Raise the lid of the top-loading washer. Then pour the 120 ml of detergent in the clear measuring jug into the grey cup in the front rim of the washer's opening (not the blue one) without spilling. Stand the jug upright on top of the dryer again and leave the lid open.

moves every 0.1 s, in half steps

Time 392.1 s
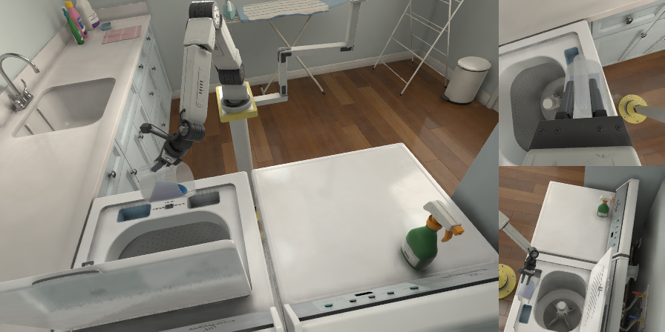C544 R411649410423564502502500600022

R515504499500500513500
R516506500500500513500
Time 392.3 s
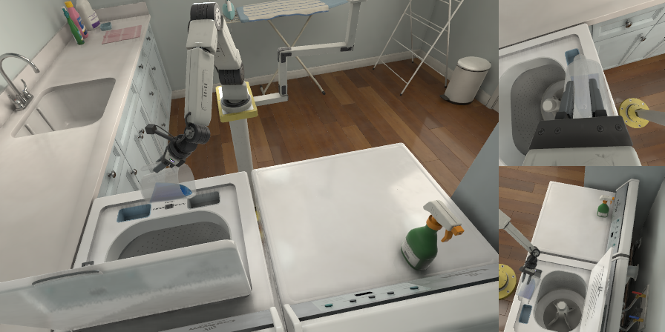C544 R413650410420560502502500600022

R516504500499500512500
R516500500499500512500
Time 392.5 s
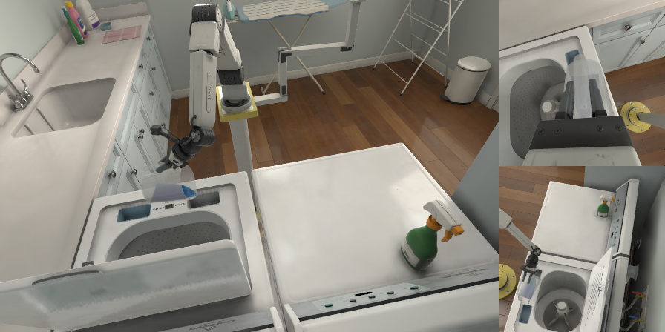C544 R414650410417556502502501600022

R516494500502500512500
R518492499502500512500
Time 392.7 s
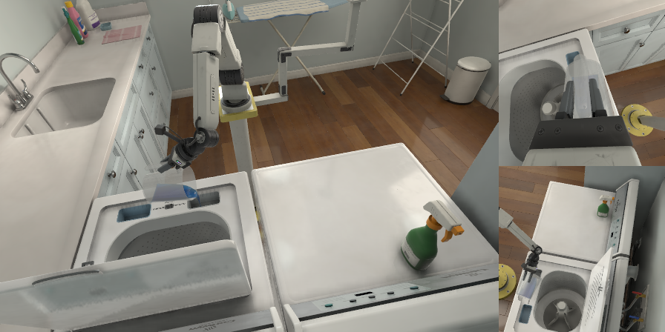C544 R416650410415552502502500600022

R518492499500500513500
R520490499500500516500
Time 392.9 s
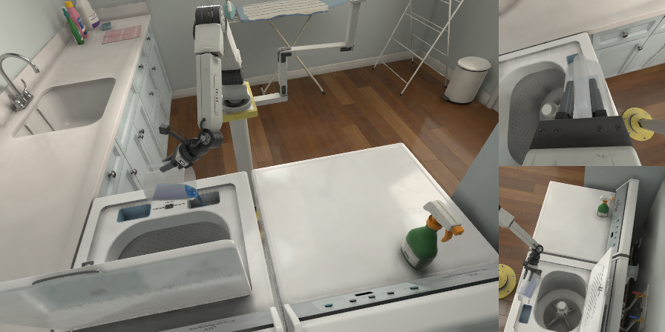C544 R418649410412548502502500600022

R522488499501500518500
R530488500500500521500
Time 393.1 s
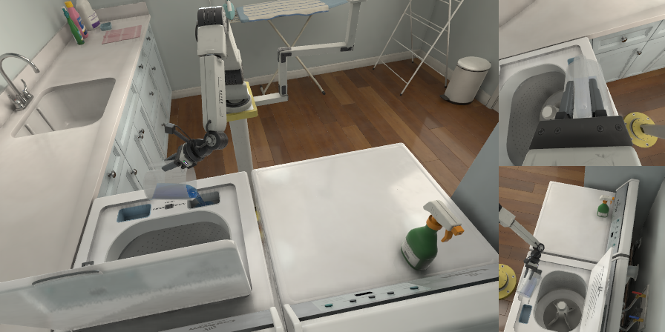C544 R420648409409542502502500600022

R534488500502500524500
R540490499502500529500
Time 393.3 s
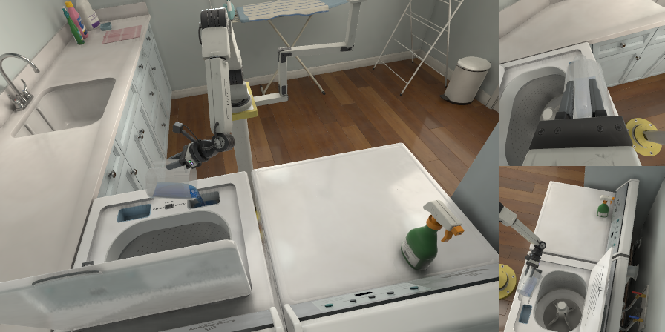C544 R424647410406535502502500600022

R542490498501500531500
R545492499501500531500
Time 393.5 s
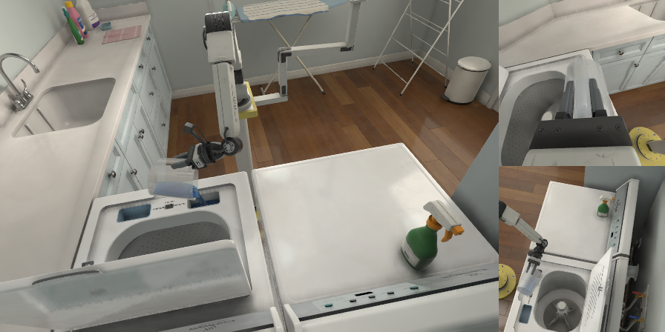C544 R428646409403524502502500600022

R543492500500500530500
R536496499500500525500
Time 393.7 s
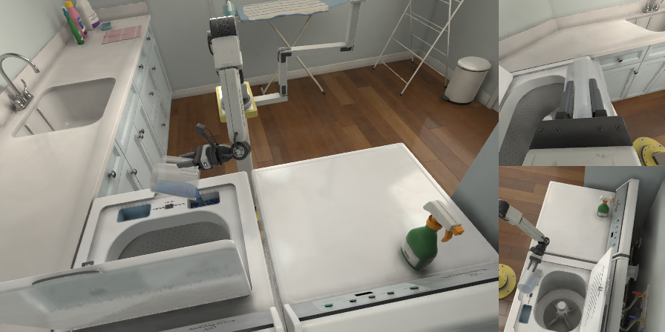C544 R433645409401514502502500600022

R527498499501500518500
hold
